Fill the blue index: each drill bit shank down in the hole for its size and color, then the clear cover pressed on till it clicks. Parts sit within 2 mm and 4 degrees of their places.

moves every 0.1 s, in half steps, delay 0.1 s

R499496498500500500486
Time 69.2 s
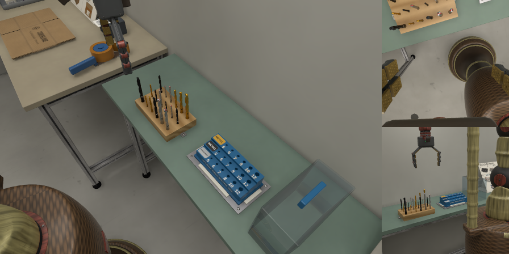C550 R450592383500600501540500408132e402489296

R499502502
R504512507500496500500
R509532521500492500500
R515550535500488500500
R519566549500486500500
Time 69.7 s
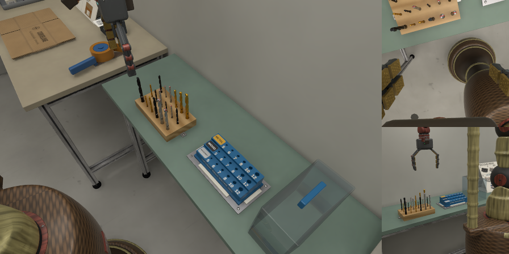C550 R452596386500600500543500410123e403489299

R524576555502484501500
R524578555502484501500
R523576552502484499500
R520566547502484499500
R516554540502486499500
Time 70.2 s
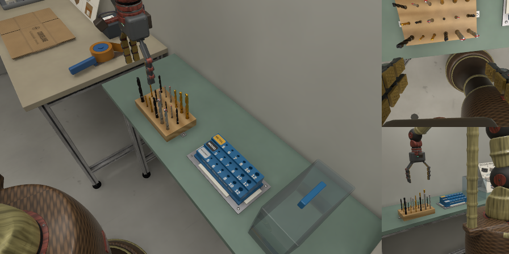C550 R458616401500600499555500417118e413497318

R513538529502492499500
R508524517502494499500
R504510507
hold
hold
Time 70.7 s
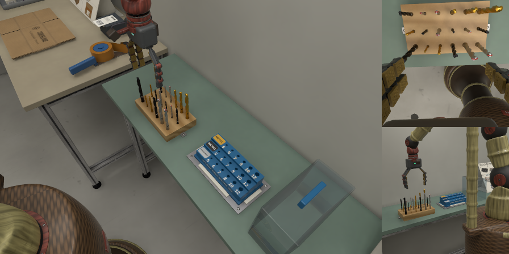C550 R461624407500600500561500420118e417502327

hold
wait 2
R499494496
R498492493
hold
hold
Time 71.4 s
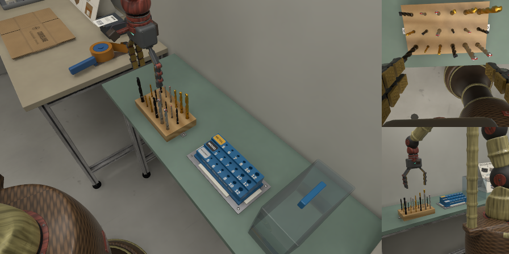C550 R461624407500600500561500420118e417502326

hold
hold
R510502524500500500460
R520506547500500500460
R525510559500500500460
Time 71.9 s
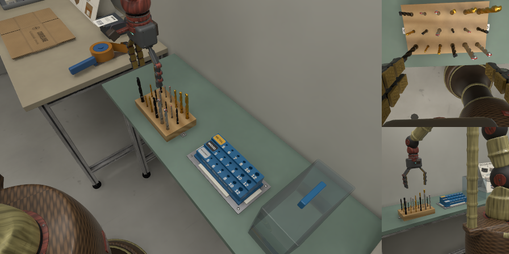C550 R461624408500600500561500420118e418502327

R524510555
R520508545
R518506538502500499460
R515504533502500499460
R514506531502500501460
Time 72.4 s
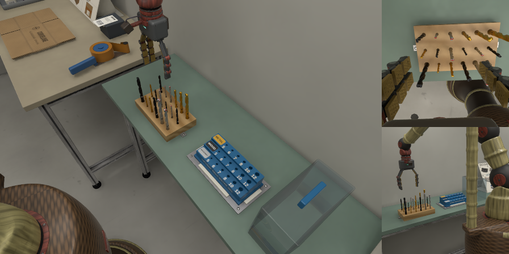C550 R467627422500600500560500420098e423510338

R511508528500500500460
R510510524500500500460
R507508519502500499460
R507508512502500499460
R502506507502500499460
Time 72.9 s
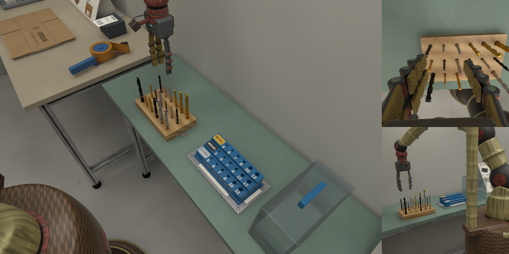C550 R470630429500600499560500420053e426516345

R501506502500500500468
R500504500
R501502498
R499510498
R499526498
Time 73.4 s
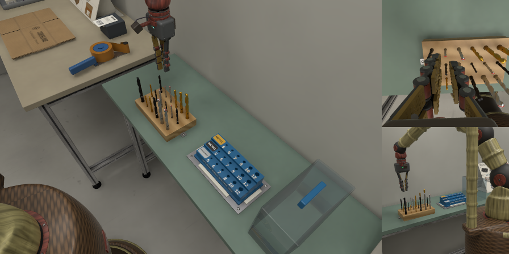C550 R471632431500600500560500420012e427517346

R497558495
R499580498
R499586496
R499572498
R497550495
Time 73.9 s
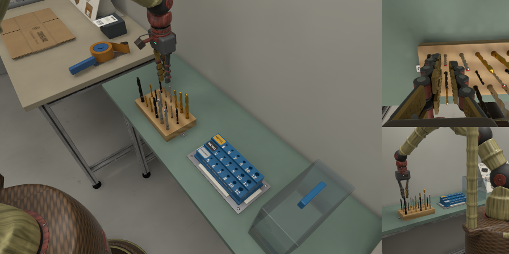C550 R471648431500600499560500420012e429524351

R497530495
R499510498
hold
hold
R499496498500500500488
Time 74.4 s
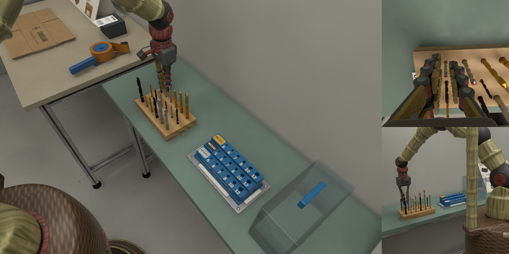C550 R471656431500600500560500420012e431527353

hold
hold
hold
hold
hold
hold
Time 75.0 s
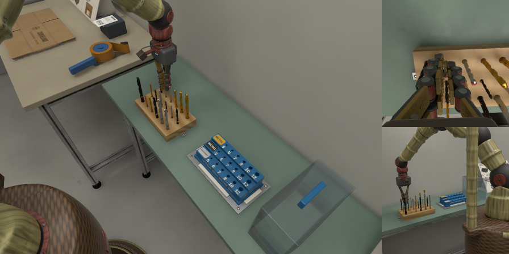C550 R471656431500600500560500420004e431527353

hold
hold
hold
R499482496
R499464496
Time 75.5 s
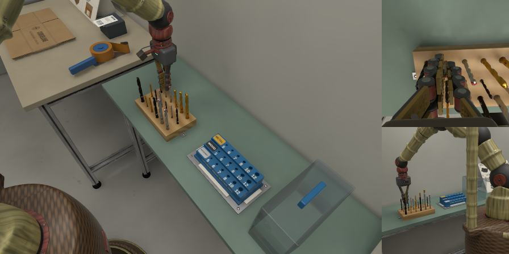C550 R471656431500600500560500420003e431527353

R499434498
R499412498
R502394494
R506390485
R518396468
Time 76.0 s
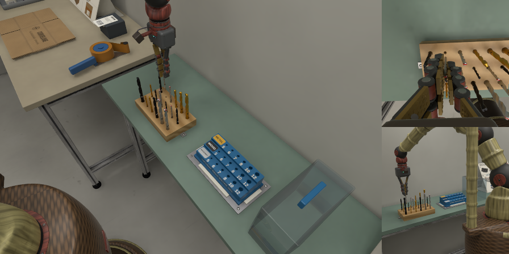C550 R471637430500600500560500420003e428520348

R530408446
R540432424
R545450413
R550472404
R553484403
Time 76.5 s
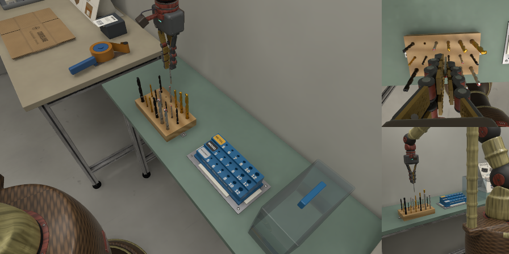C550 R480619414500600501560501420003e427509334

R554494399
R553496401
R553498401
R551502400
R552506398
